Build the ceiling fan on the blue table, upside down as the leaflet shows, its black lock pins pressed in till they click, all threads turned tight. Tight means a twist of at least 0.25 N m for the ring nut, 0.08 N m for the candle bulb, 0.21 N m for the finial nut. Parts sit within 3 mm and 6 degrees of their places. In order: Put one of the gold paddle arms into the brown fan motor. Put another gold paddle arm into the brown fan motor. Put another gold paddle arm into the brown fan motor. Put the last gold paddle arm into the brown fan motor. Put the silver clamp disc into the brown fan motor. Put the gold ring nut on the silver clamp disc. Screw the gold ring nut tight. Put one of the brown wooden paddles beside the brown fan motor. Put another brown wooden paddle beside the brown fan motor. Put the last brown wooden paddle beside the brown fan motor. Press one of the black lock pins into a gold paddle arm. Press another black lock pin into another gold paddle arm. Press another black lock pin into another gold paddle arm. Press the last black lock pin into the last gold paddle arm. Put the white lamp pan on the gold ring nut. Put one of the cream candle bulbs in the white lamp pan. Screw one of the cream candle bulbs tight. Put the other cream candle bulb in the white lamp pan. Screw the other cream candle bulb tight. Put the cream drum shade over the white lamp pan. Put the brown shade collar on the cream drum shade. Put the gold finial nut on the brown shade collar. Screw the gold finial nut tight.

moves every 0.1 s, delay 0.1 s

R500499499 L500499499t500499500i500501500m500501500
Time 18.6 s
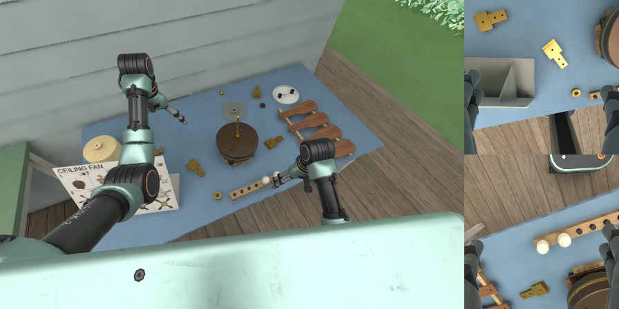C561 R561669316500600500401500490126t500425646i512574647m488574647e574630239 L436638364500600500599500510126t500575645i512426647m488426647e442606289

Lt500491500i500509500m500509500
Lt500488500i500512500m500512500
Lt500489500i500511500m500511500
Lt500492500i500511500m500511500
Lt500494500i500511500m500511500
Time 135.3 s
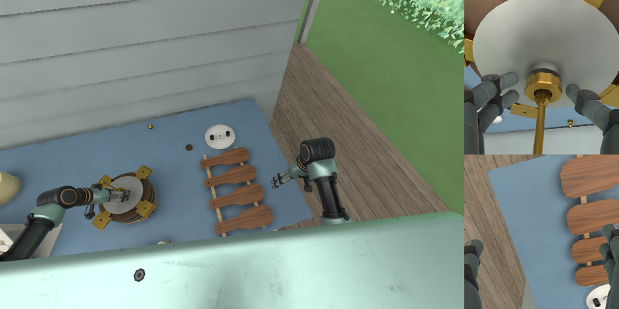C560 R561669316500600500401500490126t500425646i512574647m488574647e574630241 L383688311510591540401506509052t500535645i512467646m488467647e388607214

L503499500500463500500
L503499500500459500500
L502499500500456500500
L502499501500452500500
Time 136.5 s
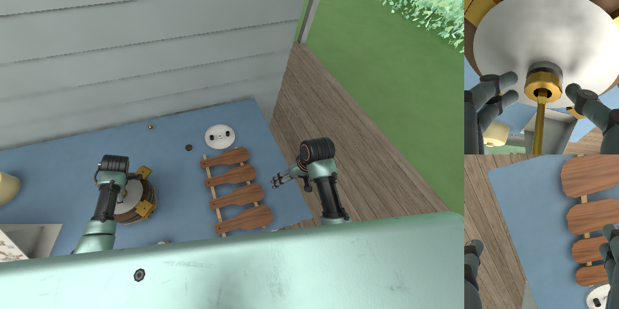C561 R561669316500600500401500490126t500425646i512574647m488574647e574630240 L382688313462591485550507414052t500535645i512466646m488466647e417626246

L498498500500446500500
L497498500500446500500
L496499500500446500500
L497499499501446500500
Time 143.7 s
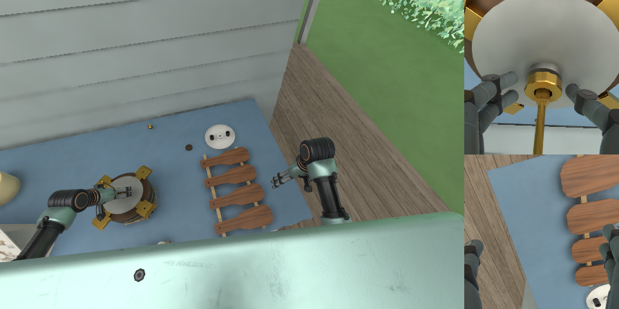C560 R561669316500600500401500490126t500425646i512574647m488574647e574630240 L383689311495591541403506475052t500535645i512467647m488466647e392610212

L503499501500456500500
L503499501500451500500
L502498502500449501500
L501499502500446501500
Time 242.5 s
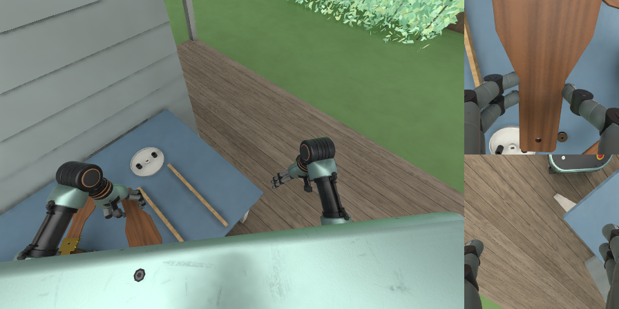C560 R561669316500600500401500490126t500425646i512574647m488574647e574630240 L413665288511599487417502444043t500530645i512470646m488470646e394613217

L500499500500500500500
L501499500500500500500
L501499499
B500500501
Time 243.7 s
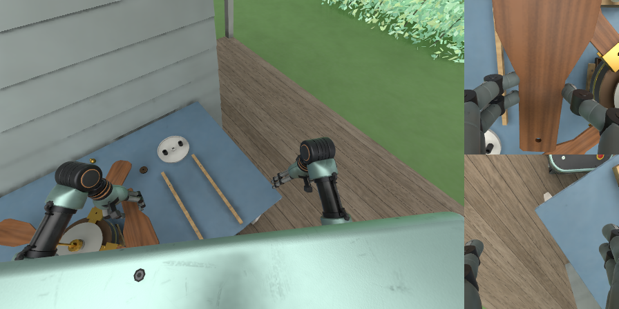C561 R561669316500600500401500490126t500425646i512574647m488574647e573630241 L413665287511599487417502445043t500530645i512470646m488470646e393613213

B491518570
B492516566
B493514560
B494512549
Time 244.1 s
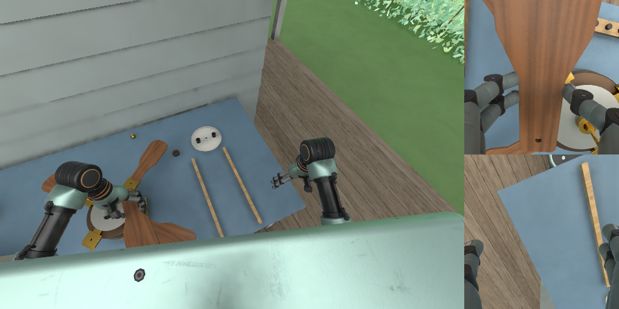C560 R561669316500600500401500490126t500425646i512574647m488574647e574630241 L413665288511599487417502445043t500530645i512470646m488470646e394613215

B495510537
B497506522
hold
hold
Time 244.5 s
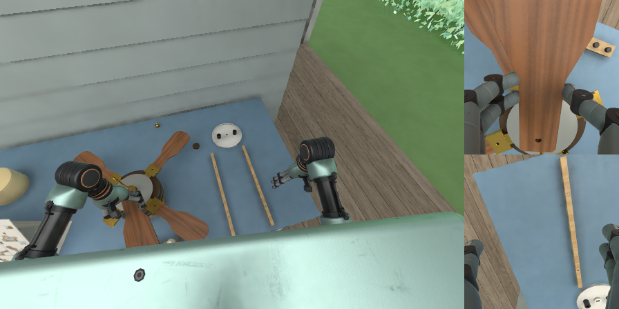C560 R561669316500600500401500490126t500425646i512574647m488574647e575630241 L413665288511599487417502445043t500530645i512470646m488470646e395613218

hold
hold
hold
hold
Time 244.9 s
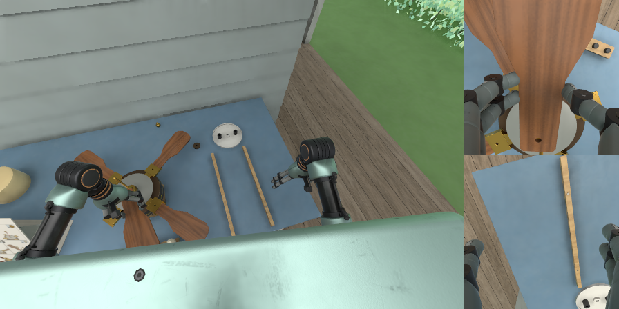C561 R561669316500600500401500490126t500425646i512574647m488574647e574630240 L413665288511599487417502445043t500530645i512470646m488470646e394613217

L491503492499506500500
L482507485497512501500
L472511478496518501500
L465514473495523500500
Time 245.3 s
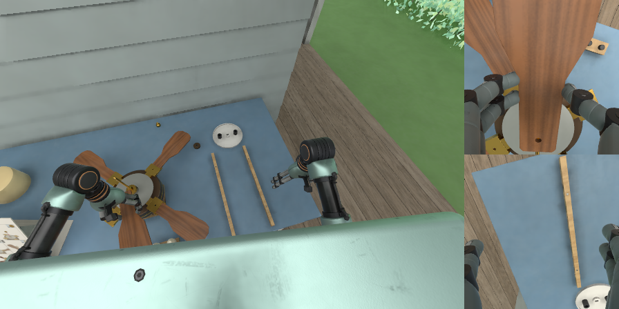C560 R561669316500600500401500490126t500425646i512574647m488574647e574630240 L407667284508598483410500456043t500530645i512470646m488470646e388608214

L460516470494525500500
L458516468494526499500
L456517467495526498500
L457517469496525497500
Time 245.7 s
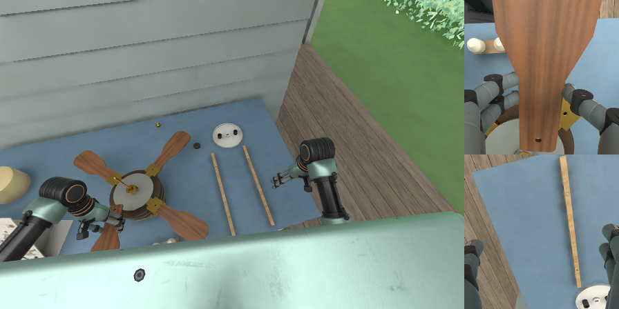C560 R561669316500600500401500490126t500425646i512574647m488574647e575630240 L389675270501596473400499493043t500530645i512470646m488470646e378593210

L457520473500525496500
L459524479505524495500
L463526487511523495500
L470525495515520496500
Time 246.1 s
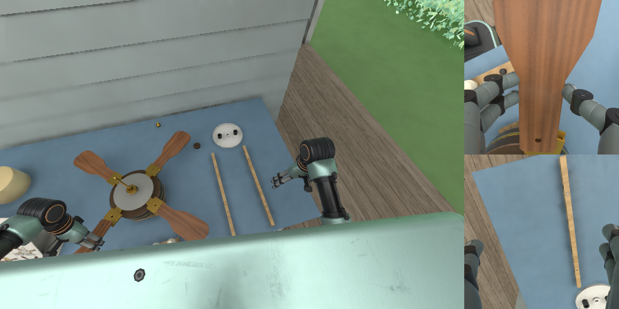C560 R561669316500600500401500490126t500425646i512574647m488574647e575630240 L370685260498597477405505529043t500530645i512470646m488470646e371581209

L479519499514515497500
L485514499510511498500
L493506499506506499500
L499501500
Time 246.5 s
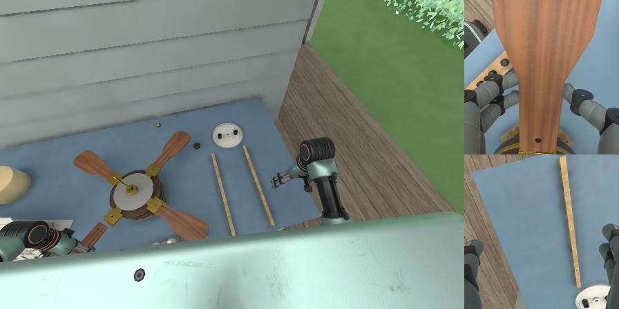C560 R561669316500600500401500490126t500425646i512574647m488574647e575630240 L361693260499600494413502549043t500530645i512470646m488470646e371579207

hold
hold
hold
hold
L501498499500500501500
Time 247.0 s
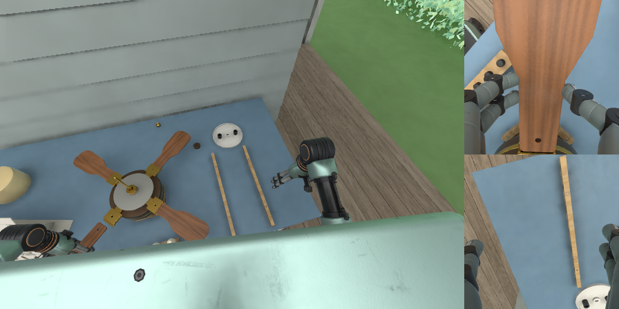C560 R561669316500600500401500490126t500425646i512574647m488574647e575630240 L361693260499600496413502550043t500530645i512470646m488470646e371579207

L502498498
hold
L501499499
hold
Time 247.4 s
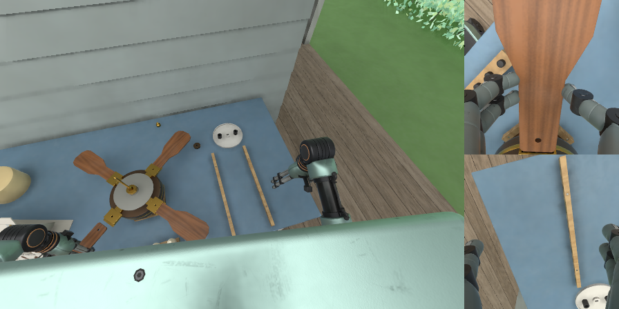C560 R561669316500600500401500490126t500425646i512574647m488574647e575630240 L361693260499600496413501550043t500530645i512470646m488470646e371579207

hold
L501499500
L502501501
L502502502
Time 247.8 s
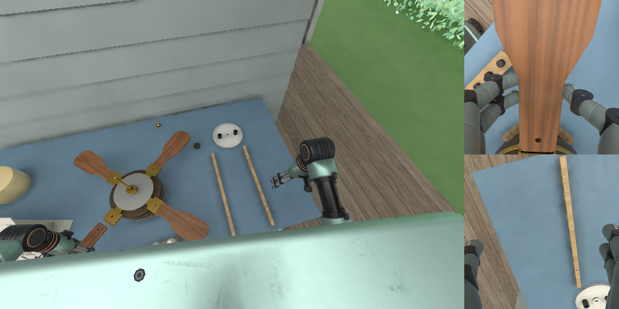C560 R561669316500600500401500490126t500425646i512574647m488574647e575630240 L361694260499600496413501550043t500530645i512470646m488470646e372580207

L503503503
L504503503
L503502504
L503502503
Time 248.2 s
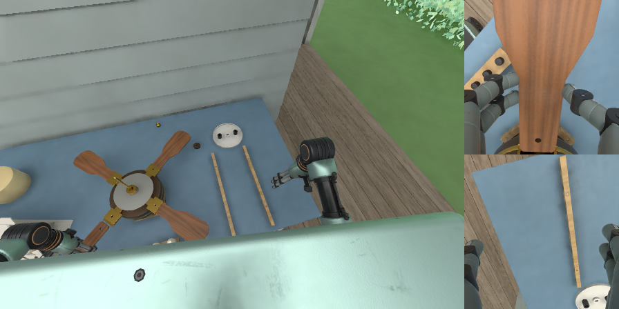C560 R561669316500600500401500490126t500425646i512574647m488574647e575630240 L362696262499600496413501550043t500530645i512470646m488470646e374585206

L503503503
L503502503
L504500504
L504499504
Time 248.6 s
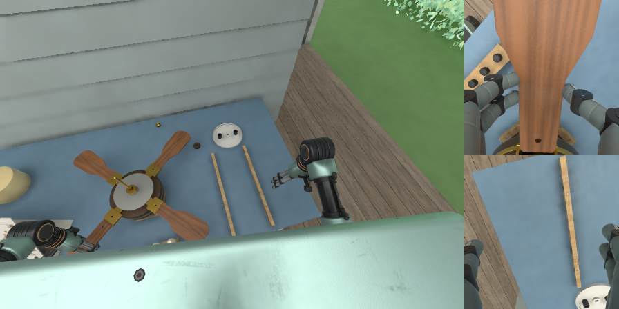C560 R561669316500600500401500490126t500425646i512574647m488574647e575630240 L363697264499600496413501550043t500530645i512470646m488470646e376588206

L504498505
L504498504
L504499504
L504499504
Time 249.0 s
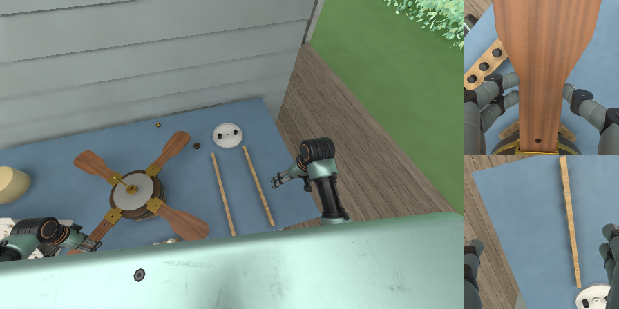C560 R561669316500600500401500490126t500425646i512574647m488574647e575630240 L364697266499600496413501550043t500530645i512470646m488470646e377591206

L503498504
L504497504
L504498504
L504499504
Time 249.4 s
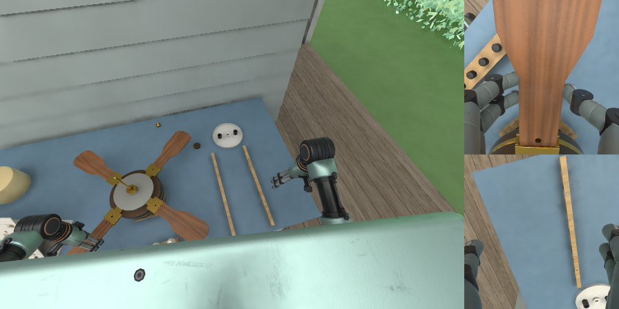C560 R561669316500600500401500490126t500425646i512574647m488574647e575630240 L366697268499600496413501550043t500530645i512470646m488470646e378592207

L504499504
L503499504
L503499504
L504498504
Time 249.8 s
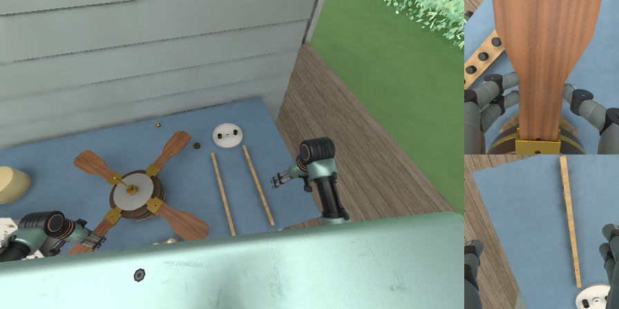C560 R561669316500600500401500490126t500425646i512574647m488574647e575630240 L367697270499600496413501550043t500530645i512470646m488470646e380595207

L504498504
L504499504
L504499504
L503498504
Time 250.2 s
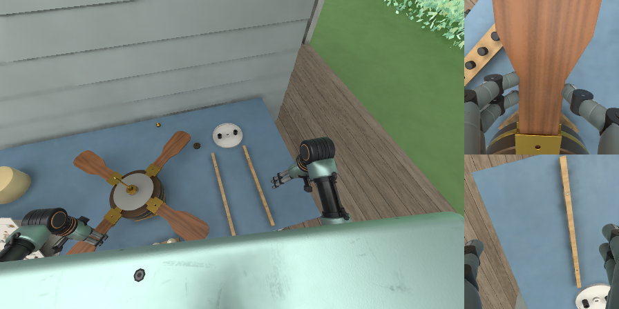C560 R561669316500600500401500490126t500425646i512574647m488574647e575630240 L368697272499600496413501550043t500530645i512470646m488470646e381597208

L503498503
hold
hold
L501499499t500479494i500517496m500517496
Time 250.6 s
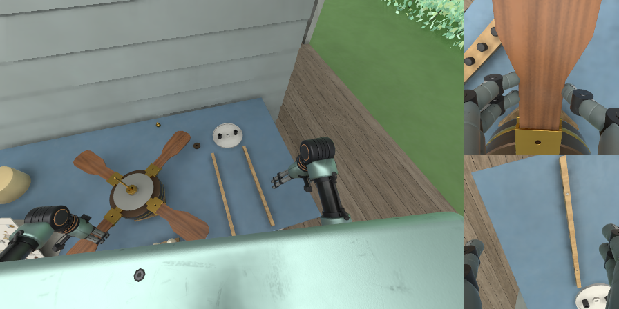C560 R561669316500600500401500490126t500425646i512574647m488574647e575630240 L369697273499600496413501550043t500530645i512470646m488470646e381598208

Lt500491498i500507499m500507499
Lt500501500i500499500m500499500
Lt500502500i500498500m500498500
Lt500503500i500497500m500497500
Lt500503500i500497500m500497500
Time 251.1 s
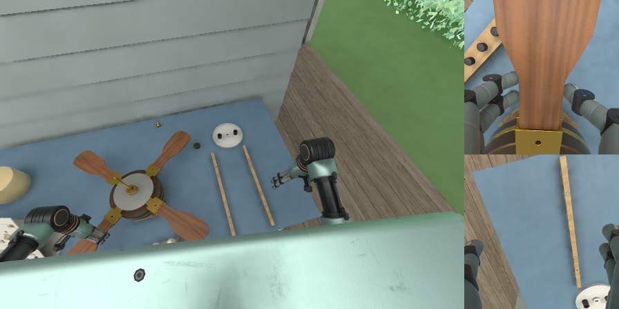C560 R561669316500600500401500490126t500425646i512574647m488574647e574630240 L369697273499600496413501550050t500533645i512467647m488467646e381598208

Lt500510500i500491500m500490500
Lt500510500i500491500
hold
hold
hold
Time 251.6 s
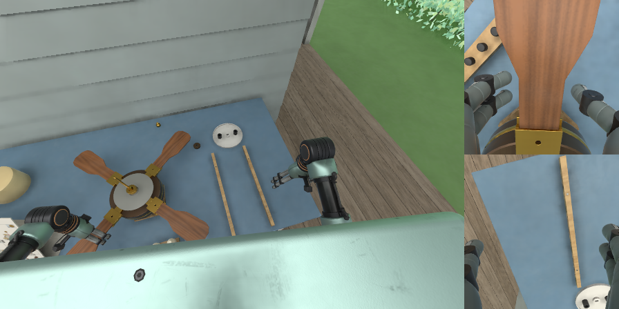C560 R561669316500600500401500490126t500425646i512574647m488574647e575630240 L369697273499600496413501550069t500543645i512457647m488458646e381598208

hold
Li500499500
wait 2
L500498499
L500496499
L501488500
L501478500
L501475500
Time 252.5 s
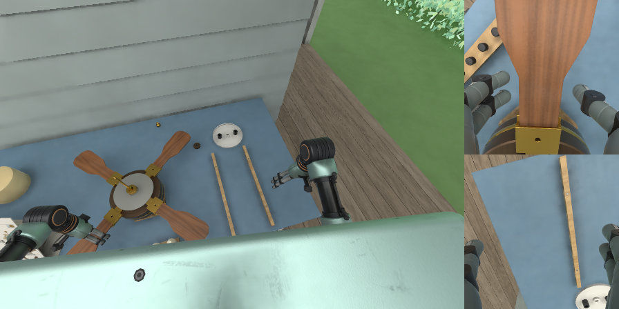C560 R561669316500600500401500490126t500425646i512574647m488574647e575630240 L369693274498600496413501550069t500543645i512457647m488458646e377592209

L502479500
L502487500
hold
hold
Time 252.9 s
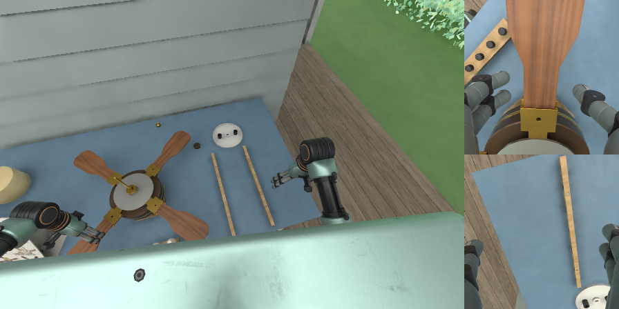C560 R561669316500600500401500490126t500425646i512574647m488574647e575630240 L369686274498600496413501550069t500543645i512457647m488458646e372584210

hold
Lt500501501i500499500m500498501
Lt500508503i500493502m500492502
Lt500517503i500482502m500483502
Lt500524501i500474500m500479501
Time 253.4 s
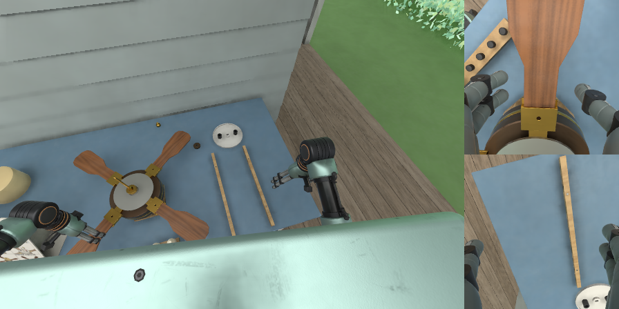C560 R561669316500600500401500490126t500425646i512574647m488574647e575630240 L369686274499600496413501550086t500552648i512449649m488449648e372584210

Lt500521499m500481499
Lt500512498i500486498m500485498
Lt500507498m500491498
hold
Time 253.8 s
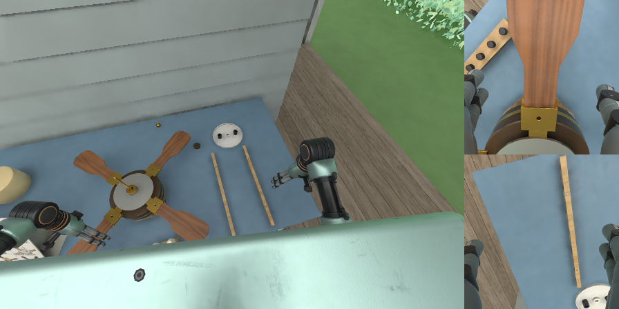C560 R561669316500600500401500490126t500425646i512574647m488574647e575630240 L369686274499600496413501550126t500573647i512427647m488428647e372584210

hold
L504496497498492501500t500494500i500507500m500506500
L508493495497484503500t500488500i500512500m500512500
L511491493496477504500t500489499i500510499
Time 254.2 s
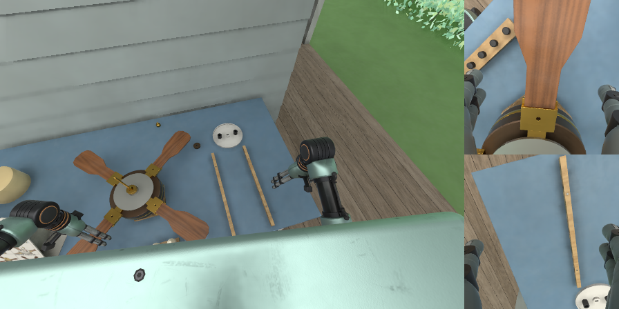C560 R561669316500600500401500490126t500425646i512574647m488574647e575630240 L370685273497600493408500539118t500568646i512433648m488433647e372584210

L514490490494471504500t500491499i500510499m500510499
L518494488494467504500t500493499i500510499m500510499
L521499485496465504500t500494500i500511500m500511500
L522504483497464504500t500494500i500512500m500512500
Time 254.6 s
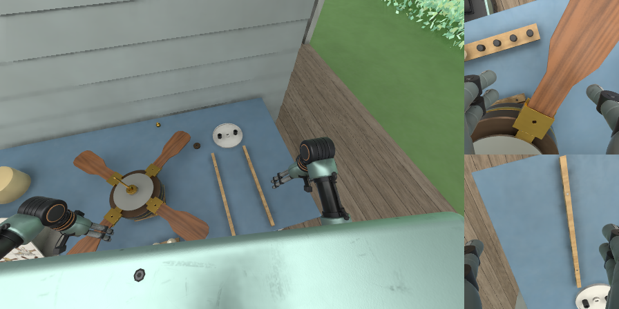C560 R561669316500600500401500490126t500425646i512574647m488574647e574630240 L377683268497599484400496492094t500557645i512446646m488447646e373585209

L521508482497464503500t500494500i500513496m500513496
L521512482498464502500t500493500i500512492m500512492
L520513483499464503500t500492500i500513485m500514485
L517515484500464503500t500491497i500512488m500511488
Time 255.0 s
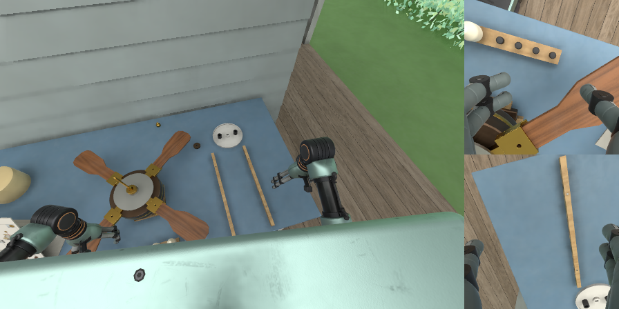C560 R561669316500600500401500490126t500425646i512574647m488574647e574630240 L386688261502598481419491442069t500550646i512464638m488464638e378590204

L514518485501463504500t500491494i500511493m500510493
L509519488502464504500t500491490i500505498m500504498
L507521490503464505500t500487487i500505499m500505499
L503523491504464505500t500489490
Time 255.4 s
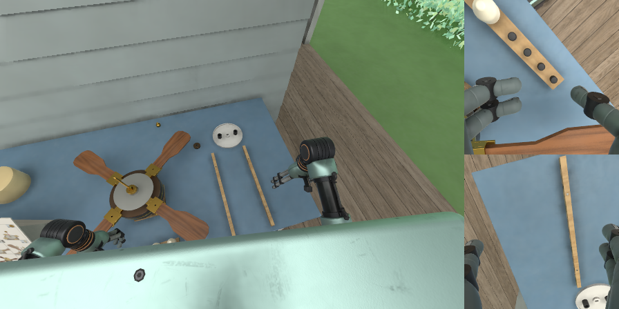C560 R561669316500600500401500490126t500425646i512574647m488574647e574630240 L391697255506599486463489408046t500536635i512473631m488473631e384595198

L501523493506466505500t500491495
L499522494506467506500t500494498
L499521495506469505500t500504503i500502499m500502499
L499516496505477504500t500498500i500501500m500501500
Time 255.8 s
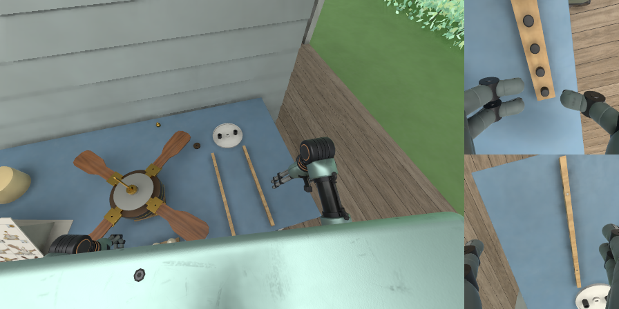C560 R561669316500600500401500490126t500425646i512574647m488574647e574630240 L390707253503600496512496401035t500528630i512476630m488476630e391599193

L499511497503484503500
L500505498502491502500
hold
hold
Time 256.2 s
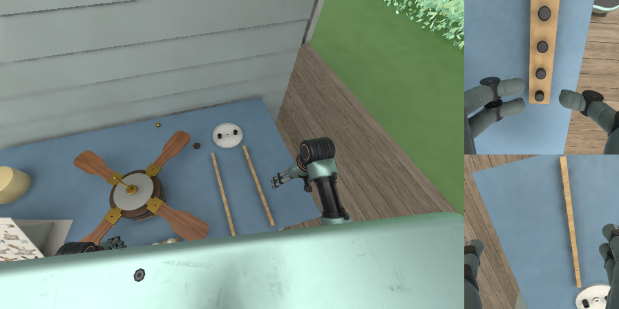C560 R561669316500600500401500490126t500425646i512574647m488574647e574630240 L390710253500600500528500404033t500526630i512476630m488476630e394601192

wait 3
L500500500
hold
hold
L500499500
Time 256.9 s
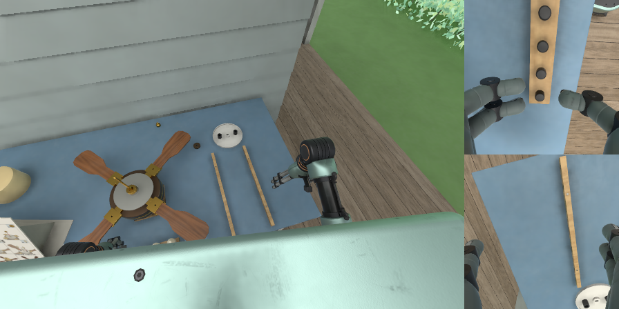C560 R561669316500600500401500490126t500425646i512574647m488574647e574630240 L390710253500600500527500404033t500526630i512476630m488476630e394601192

hold
L500501499
L500508499
L501517500
L501524500
L501527499
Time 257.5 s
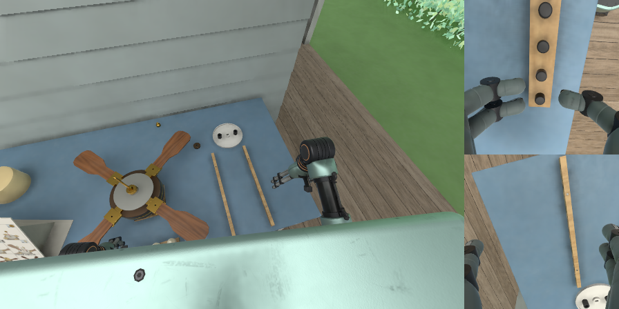C560 R561669316500600500401500490126t500425646i512574647m488574647e574630240 L390716253500600500527500404033t500526630i512476630m488476630e399607194

L501524499500501501500
L501518500
L501509500
hold
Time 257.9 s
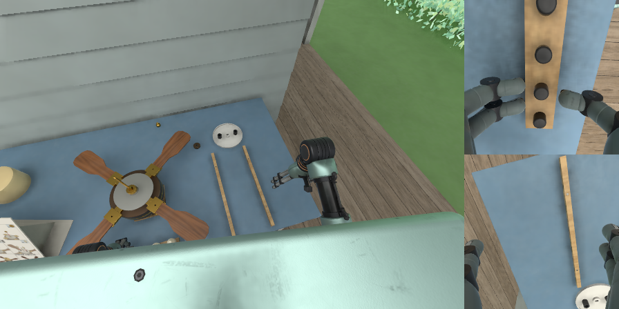C560 R561669316500600500401500490126t500425646i512574647m488574647e574630240 L390725253500600499526500404033t500526630i512476630m488476630e405613197

hold
Lt500496500i500504500m500504500
L501499499501499499500i500505500m500505500
Lt500496500i500505500m500505500
Lt500497500i500505500m500505500
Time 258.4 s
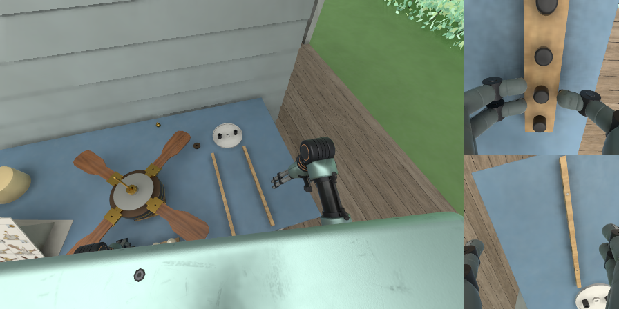C560 R561669316500600500401500490126t500425646i512574647m488574647e574630240 L390725253500600500527500404026t500522630i512480630m488480630e404612197

Lt500497500i500505500m500505500
Lt500497499i500505500m500505500
Lt500496499i500505500m500505500
Lt500496500i500505500m500505500
